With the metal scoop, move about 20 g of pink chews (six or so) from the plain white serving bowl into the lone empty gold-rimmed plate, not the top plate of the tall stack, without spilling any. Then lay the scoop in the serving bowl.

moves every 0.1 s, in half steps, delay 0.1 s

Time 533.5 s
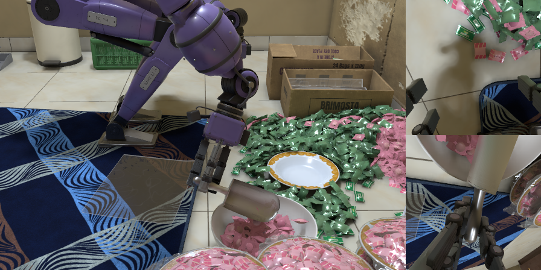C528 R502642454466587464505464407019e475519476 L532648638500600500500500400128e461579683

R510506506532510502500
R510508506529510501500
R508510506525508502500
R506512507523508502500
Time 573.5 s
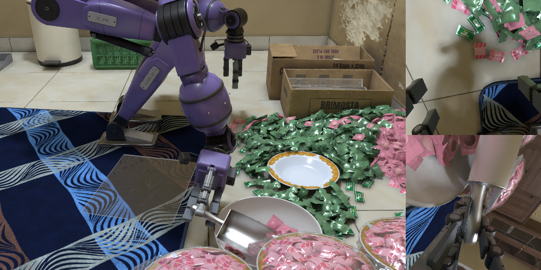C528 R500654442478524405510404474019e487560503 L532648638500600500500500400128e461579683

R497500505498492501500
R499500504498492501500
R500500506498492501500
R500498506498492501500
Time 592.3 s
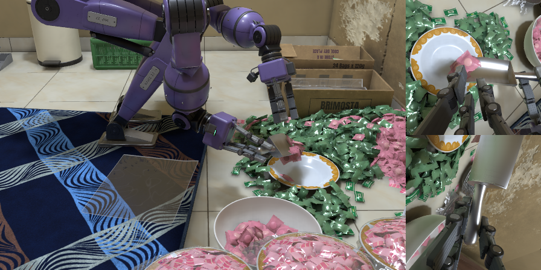C528 R543646499586523455532406514019e491553497 L564638536520584450463460416013e506576639

L521512447493504496500
L521514447493504498500
L521514447495502497500
L521512447495502497500
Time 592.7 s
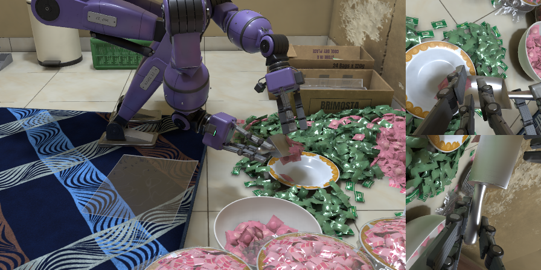C528 R543646499586523455532407515019e491553497 L569641524521581446459457420013e512570628

L520512451495504497500
L517510461
L509506479498500499500
hold
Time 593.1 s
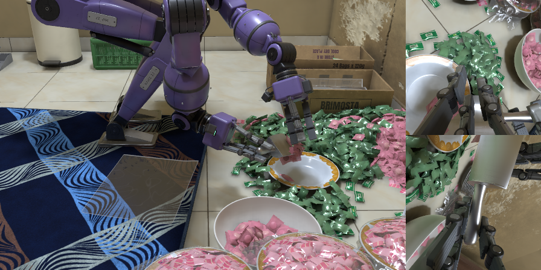C528 R543646499586523455532407515019e491553497 L572643514521580443456456422013e518561616

hold
hold
hold
hold
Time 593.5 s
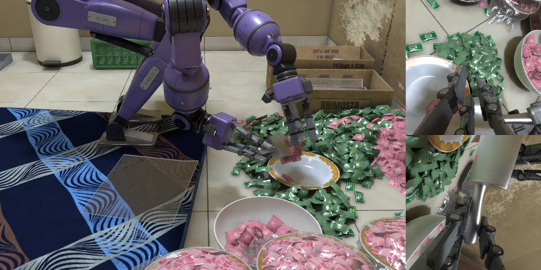C528 R543646499586523455532407515019e491553497 L573643514521579443457455422013e518560615

hold
hold
hold
hold
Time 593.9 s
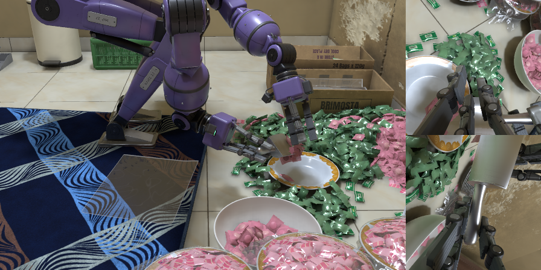C528 R543646499586523455532407515019e491553497 L573643514521579443457455422013e518560615

hold
hold
hold
hold
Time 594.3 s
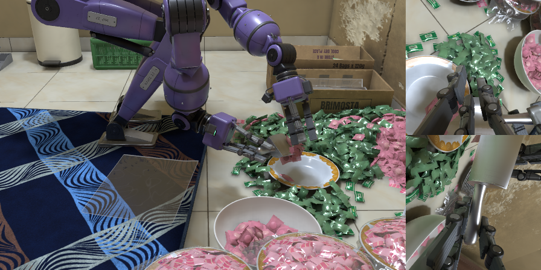C528 R543646499586523455532407515019e491553497 L573643514521579443457455422013e518560615

hold
hold
hold
hold
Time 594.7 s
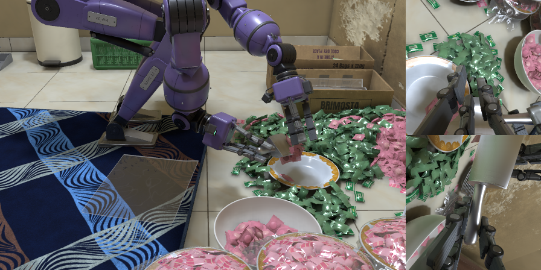C528 R543646499586523455532407515019e491553497 L573643514521579443457455422013e518560615

hold
hold
hold
hold
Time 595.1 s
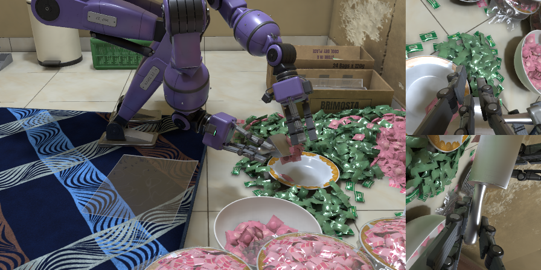C528 R543646499586523455532407515019e491553497 L573643514521579443457455422013e518560615

hold
L493508498
L485516498
L483518498
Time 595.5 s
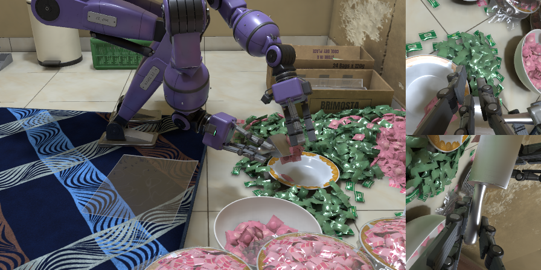C528 R543646499586523455532407515019e491553497 L572644514521579443457455422013e518560614

L484520500
L484520500
L485520504
L494516508500498500500
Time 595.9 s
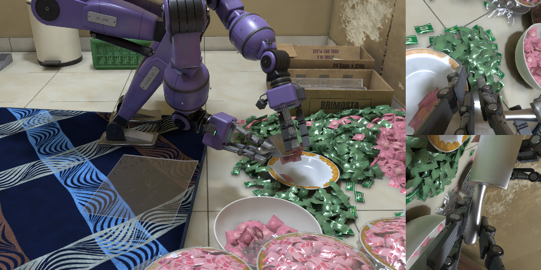C528 R543646499586523455532407515019e491553497 L568649514522579443457455422013e516560613

L503512512498496501500
L507508513496496501500
L510506514498496501500
L510504514498496501500
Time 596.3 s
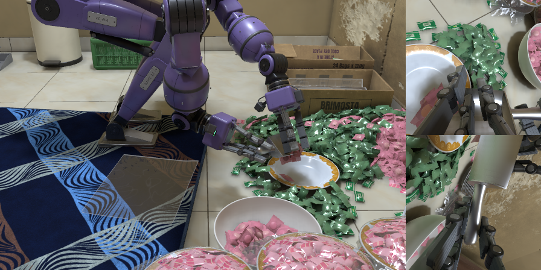C528 R543646499587523455533407515019e491553497 L568651516523578442459454421013e515561614

L510504514496496501500
L508506514496494499500
L507504511496494499500
R499498498 L507506513496494501500
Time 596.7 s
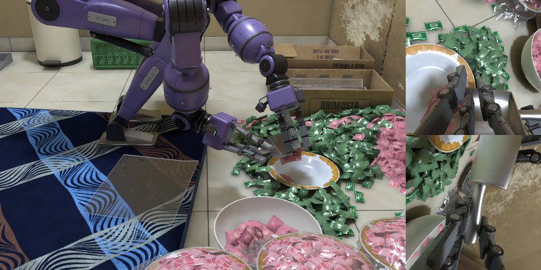C528 R543646499587523455533407515019e491553497 L570652519525577441462452421013e515563617

L509504512
L507504511498496499500
L507504511496494499500
L507504511496494499500
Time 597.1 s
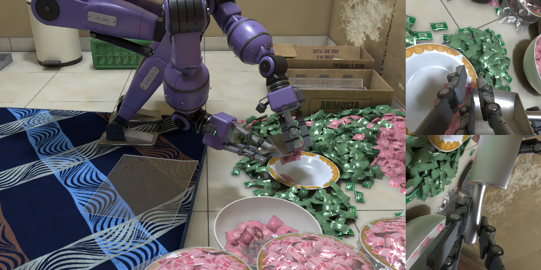C528 R543646499586523455533407515019e491553497 L572653521527575440465450421012e514565619

L506504509498496499500
L506502507498496499500
L506504509496496501500
L505504511496496501500
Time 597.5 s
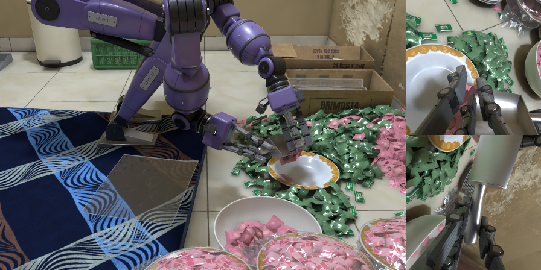C528 R543646499586523455533407515019e491553497 L573653523529574439468448421012e513566621

L505504511498496499500
L507504511498496499500
L509504510496496499500
L509504512496496499500
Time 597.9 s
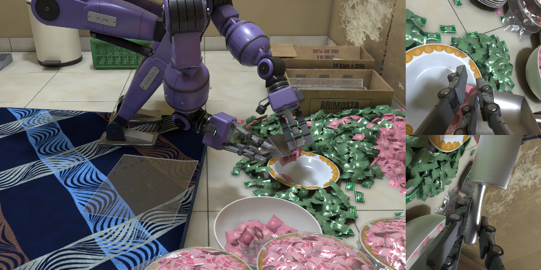C528 R543646499586523455533407515019e491553497 L574654525531572438470446421011e512568623

L512504513498496499500
L512504513498496499500
L512506513496496499500
L510508514495498497500
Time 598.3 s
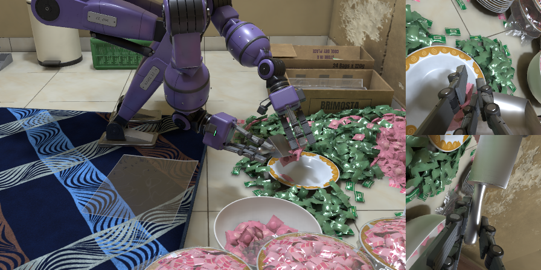C528 R543646499586523455533407515019e491553497 L576654528533571438473444422010e512568624

L510508514
L509510512499500496500
L509510510499498496500
L509512512
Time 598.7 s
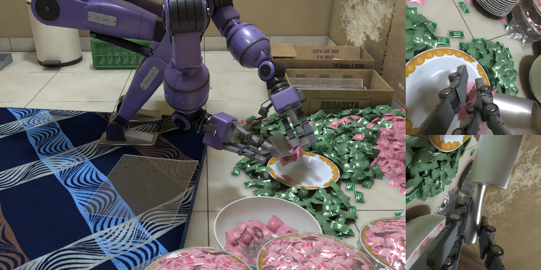C528 R543646499586523455533407515019e491553497 L578656530535568436472443423008e513569626

L512512513499500498500
L514512515
L515512517
L515512517500500500500
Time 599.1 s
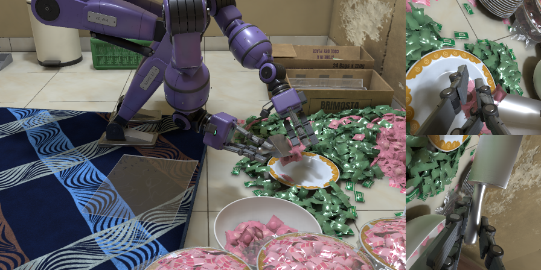C528 R543646499586523455533407515019e491553497 L580658533536568436472442423006e515568626

L514512515
L511506510
hold
hold
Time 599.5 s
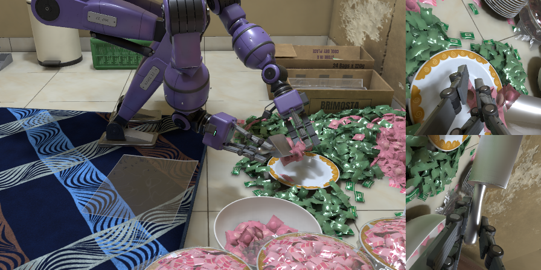C528 R543646499586523455532407515019e491553497 L583660535536568436472442423007e519566627

hold
hold
hold
hold
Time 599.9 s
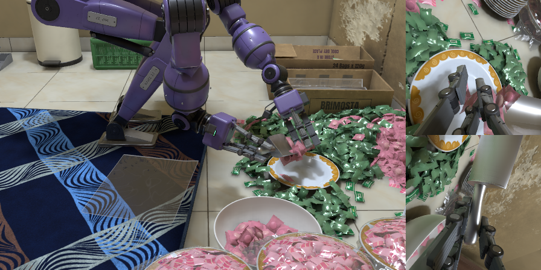C528 R543646499586523455532407515019e491553497 L583660535536568436472442423010e519566627

hold
hold
hold
hold
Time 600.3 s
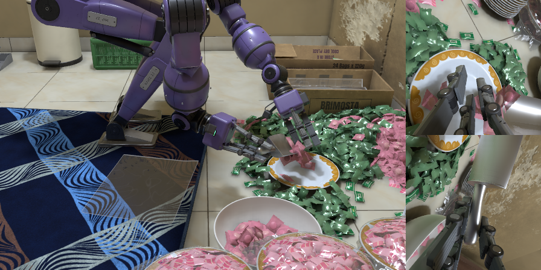C528 R543646499586523455532407515019e491553497 L583660535536568436472442423013e519566627

hold
hold
hold
hold
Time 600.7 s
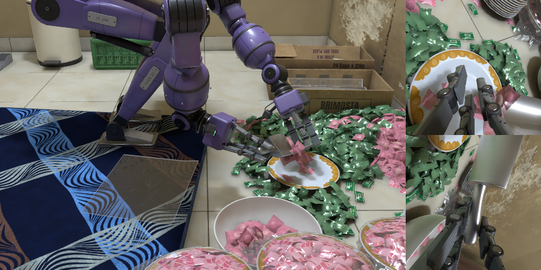C528 R543646499586523455532407515019e491553497 L583660535536568436472442423013e519566627

hold
hold
R498500501502502499500 L501498504505506495500
R496500499504502499500 L500498508512514489500
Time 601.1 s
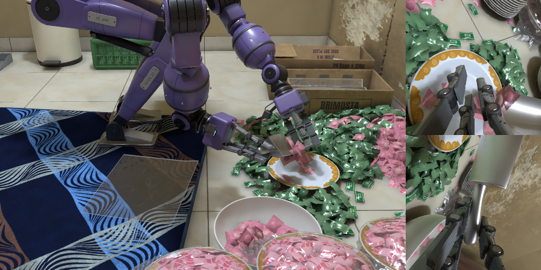C528 R543646499586523455532407515019e491553497 L583660535536568436472443423013e519566627

R496500499506502498500 L499496513515520486500e504506522
R496500499506504498500 L500496515516524481500e507506527
R496502499506504498500 L500496515517526479500e503508528
R496502499505502497500 L498496515519526478500e501510527
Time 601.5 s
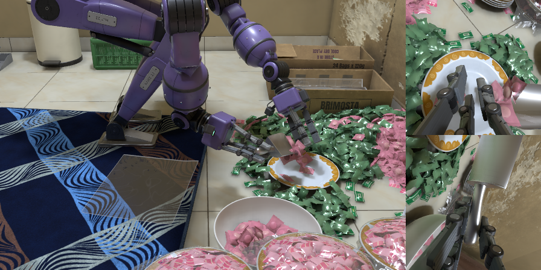C528 R542646499585524454532406510019e490553497 L583659538535571439453456423013e519568631

R496500499505502497500 L498494515519524478500e501508527
R496500499504504499500 L500494516517524477535
R496500499504504499500 L500494515514526476500
R496500499506502498500 L500494515514526476500
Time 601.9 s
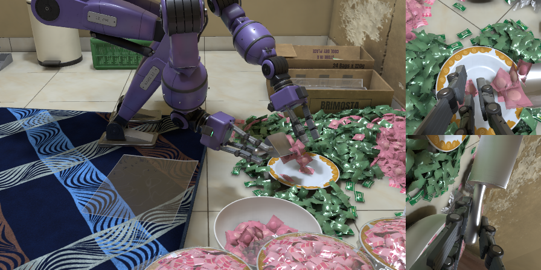C528 R541647498585524453531405507019e490553497 L583658541536573442433477429013e519570637

R496502499506502498500 L499494513514524476500
R496502499506502498500 L500496515514524476500
R496502499506502498500 L499498513512526474500
R496500499504502499500 L497498511512526474500
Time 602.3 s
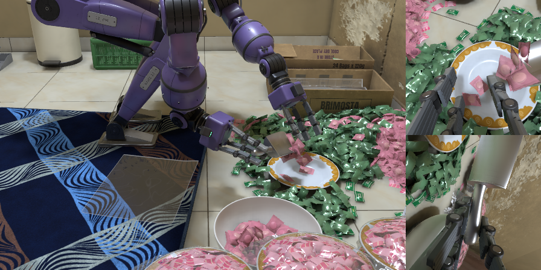C528 R540647498584526452530405502019e489553496 L582657545539572443418498442048e520571642

R496500499504504499500 L496500507512526476500
R494500500506504498500 L498504507515526478500
R494502500506502498500 L499506502515526478500
R496502499505502497500 L496508499517526477500
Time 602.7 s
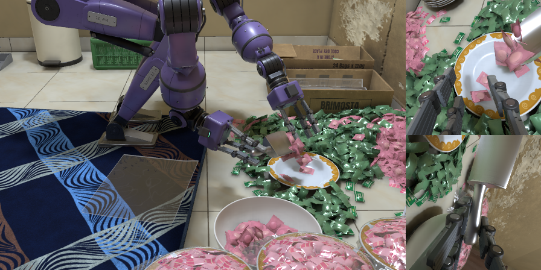C528 R538647498583527451530405498019e488553496 L582657546540571442410519461048e522571645

R498502499505502497500 L495510497517526477500
R496500501504504499500 L495512495517524477500
R496500499504504499500 L495514495517524477500
R496502499506502498500 L492514494514524476500
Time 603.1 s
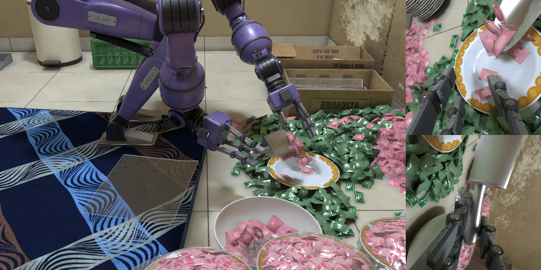C528 R538648498582528450529404495019e488553496 L581660545542571443410539482048e523570644

R496502501506502498500 L494514493512522476500
R496500501504502499500 L494512491512522476500
L492508486510520477500
R500500500501500498500 L492508484507514480500
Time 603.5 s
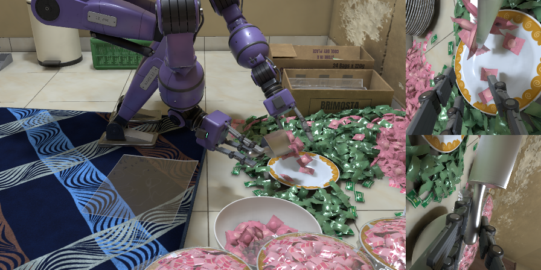C528 R537648498582529450528404491019e487553496 L579662543545569443417556502048e521570640

R500500500 L488504476505508488500
L488498470502504493500
L489492468
L488494468500500500500
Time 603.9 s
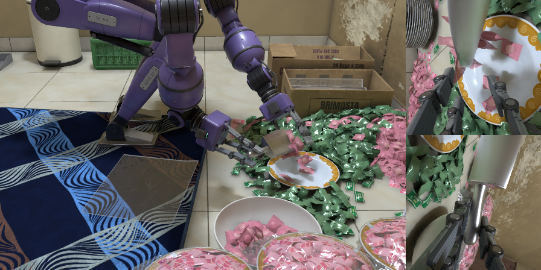C528 R537648498582528450527404491019e487553496 L577663538547566442423563509048e516570633

L490494470
L490494471
L495496483
L498498494
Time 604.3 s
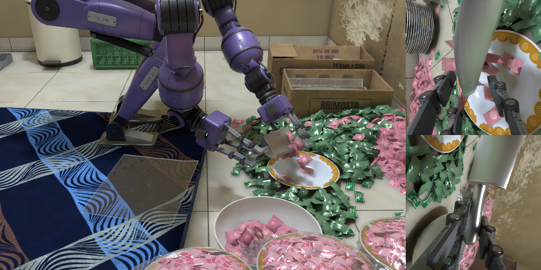C528 R537648498582528450527404491019e487553496 L575662532547566442423563509048e514568626

L500500500
hold
L500500500500500500460
hold
hold
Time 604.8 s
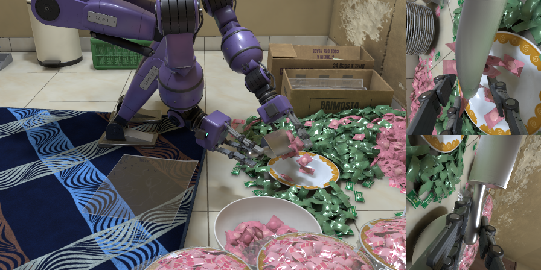C528 R537648498582528450527404491019e487553496 L575662531547566442423563509048e514568625

hold
hold
hold
hold
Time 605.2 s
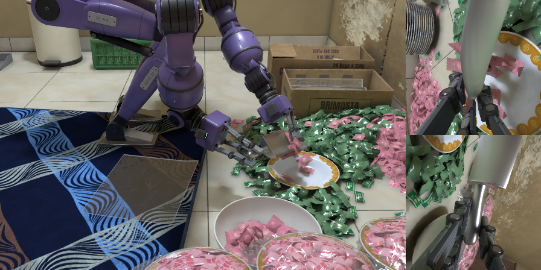C528 R536648498582529450528404491019e487553496 L575661531547566442423563509006e514568625

hold
hold
R499498498 L503502505
L507504511
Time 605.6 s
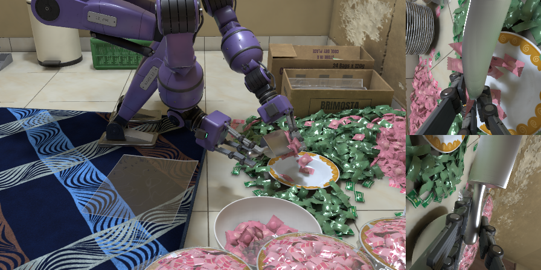C528 R537648498582528450528404491019e487553496 L575661531547566442422563509006e514568625

R497498497 L510506514
L510504514
R495498495 L510504516
R495498495 L513506517
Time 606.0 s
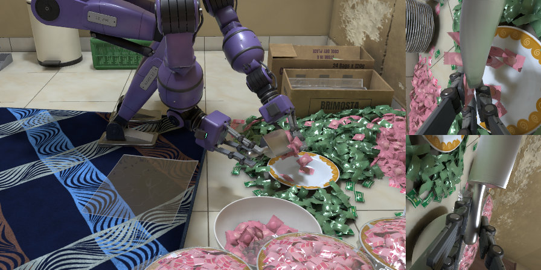C528 R536648497582528450528404491019e487553496 L577662534547566442422563509006e515568626

R497498497 L509504512
R497500497 L509504512
R495500497 L507504513
L510504514
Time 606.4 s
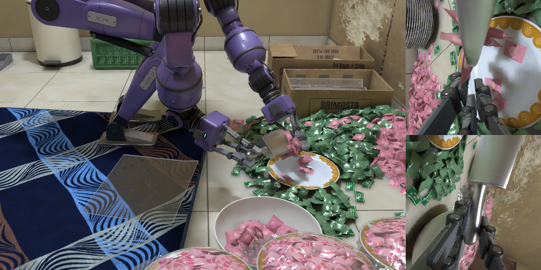C528 R535648496582528450527404491019e486552495 L579663537547566442423563509005e516568628

R498498499 L509504512
R497498497 L509502510
L504502507
hold
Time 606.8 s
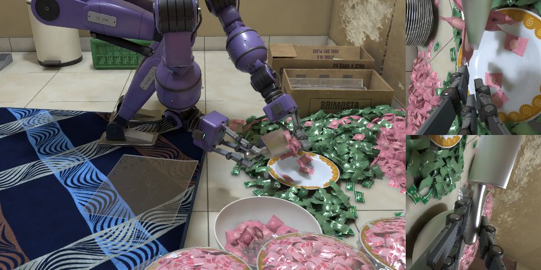C528 R535647496582528450527404491019e486552495 L581664540547566442423563509005e517568630

hold
L500500500
R502500499 L500500500500500500540
R508506492503494497500 L498498499497504503500
R516512483505486497500 L497498497495508503500
R521516478505480497500e515498500 L497498495495508503500
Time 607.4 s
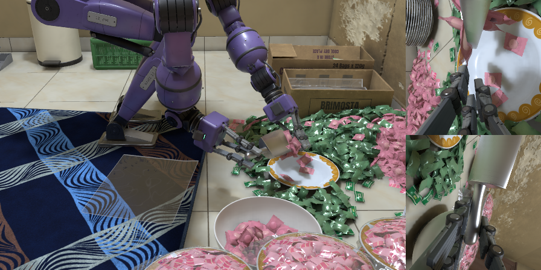C528 R536648495583528452527404490019e486552495 L580664540546566441422562509007e518568630

R525516477507478494500 L494498493493508504500
R527516478509478494500 L495498497493510506500
R526518481507480496500 L495500497493510506500
R525514485506484498500 L497498495493508506500
